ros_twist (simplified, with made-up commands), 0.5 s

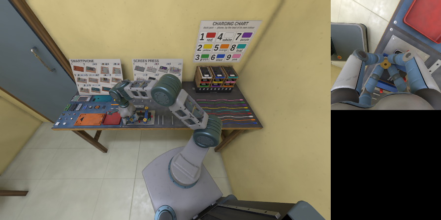R 497 156 65, 0 0 -100, 73 -68 0, 19, tips 0 -19 156, 18 0 157, 0 19 156, -20 0 157. Base. Head -27 52. Camera 8 130 717, 55 -28 -79, -45 -89 0

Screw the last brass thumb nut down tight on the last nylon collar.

twist: {linear: {x: 0.001, y: 0.002, z: 0.000}, angular: {x: 0.00, y: 0.00, z: -2.09}}
gripper: {position: 0.004}
thumb: {thumb_x: 0.000, thumb_y: 0.000, thumb_z: 0.000}
index: {index_x: 0.000, index_y: 0.000, index_z: 0.000}
middle: {middle_x: 0.000, middle_y: 0.000, middle_z: 0.000}
ring: {ring_x: 0.000, ring_y: 0.000, ring_z: 0.000}
cmd_vel: {linear: {x: 0.000, y: 0.000}, angular: {z: 0.000}}
head: {pan: 0.00, tilt: 0.00}
